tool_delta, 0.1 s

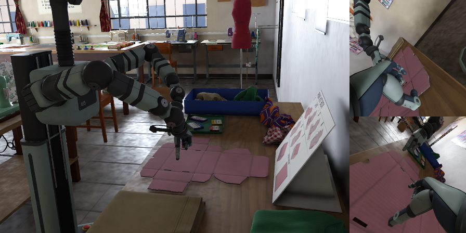R 7 529 1242, 1 100 1, 36 -1 93, 60, tips 12 -10 103, 13 88 104, 5 37 63, -8 34 56. L -38 533 1451, -3 98 -17, 18 17 97, 30, tips 13 -10 91, 13 -69 92, 5 -36 63, -9 -34 56. Base. Camera 577, -1 29 96, 100 4 0

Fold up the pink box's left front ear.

R501499524499499499501t500500500i500502500m500500500r500500500 L501500519500500500501t500500500i500500500m500500500r500500500
